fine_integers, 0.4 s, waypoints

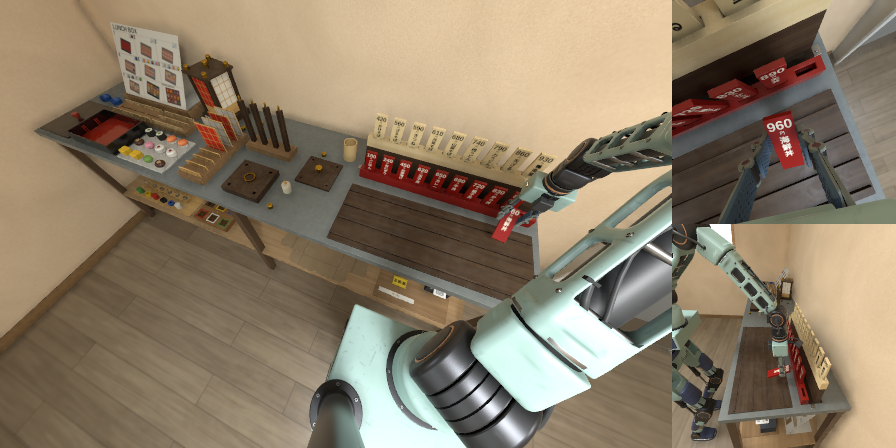R 572 -211 113, 15 -3 -99, -15 -99 1, 41. Base. Camera -16 161 718, 49 20 -85, 38 -92 0
57178,-21149,11299,31053,-2370,2320,4069,0,0,0

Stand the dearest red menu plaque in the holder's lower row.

59036,-25437,14252,28738,-5043,8264,3151,0,-8,-1
